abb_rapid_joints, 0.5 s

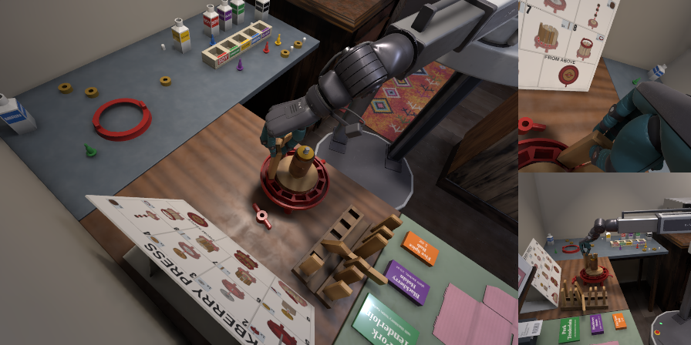R joints 34 87 188 -22 -55 37, 665 -472 183, 1 -2 -100, 45 -89 2, 8, tips 15 35 121, 23 58 122, 6 57 123, -8 29 72, -16 30 63. Torso joints 717. Base. Camera 1023 -443 641, -53 -9 -85, -33 94 10
MoveAbsJ [34.2,86.8,187.5,-22.0,-54.6,36.7], vmax, fine, tool0;
g_MoveTo 7.5;
Set_thumb [15.2,34.9,121.5];
Set_index [22.7,57.8,121.7];
Set_middle [6.1,57.2,122.9];
Set_ring [-8.0,29.2,72.2];
Set_little [-16.3,29.5,63.4];
Set_torso [717.5];
Set_base [0.0,0.0,0.0];

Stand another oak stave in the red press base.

MoveAbsJ [34.2,85.2,188.9,-22.4,-53.1,37.5], vmax, fine, tool0;
g_MoveTo 0.0;
Set_thumb [18.2,56.7,112.0];
Set_index [21.1,46.7,117.9];
Set_middle [5.2,45.6,117.2];
Set_ring [-8.2,29.2,71.1];
Set_little [-15.6,29.6,63.9];
Set_base [-0.2,0.2,0.0];
